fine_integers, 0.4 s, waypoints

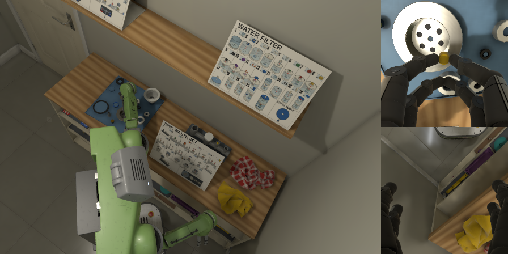R 361 -138 191, 0 0 -100, 0 100 0, 126, tips 18 -74 147, 18 74 147, -18 74 147, -18 -74 147. L 92 694 79, 0 0 -100, 77 63 0, 12, tips 19 13 147, 18 -15 147, -18 -7 146, -18 6 146. Base. Camera 90 -315 1775, 19 43 -88, 97 -20 12
36076,-13809,19148,-2,-31409,51,12610,1842,-7385,14667,1842,7369,14672,-1842,7369,14671,-1842,-7366,14673,9183,69445,7919,13442,28364,-25,1159,1869,1255,14690,1842,-1504,14718,-1842,-665,14586,-1842,616,14589,0,0,0

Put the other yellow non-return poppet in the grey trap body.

36149,-13975,19100,-3,-31413,30,12610,1842,-7381,14669,1842,7362,14675,-1842,7362,14675,-1842,-7362,14675,21431,64879,15875,15362,27411,-44,0,1868,774,14503,1842,-800,14453,-1842,-279,14414,-1842,230,14417,-11,16,-1
